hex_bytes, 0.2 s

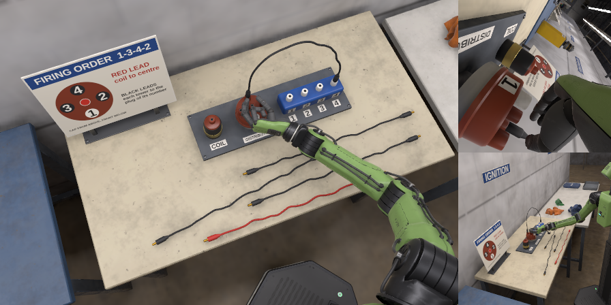R 69 1105 531, -38 1 92, -92 -5 -38, 22, tips 11 28 124, 18 65 126, 2 65 125, -10 42 58. Base. Camera 1242, 0 95 32, 100 0 0

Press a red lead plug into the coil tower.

70A7BB6A47C2997761C0F81280280182A80B7FF80D8048008017F4831800800800
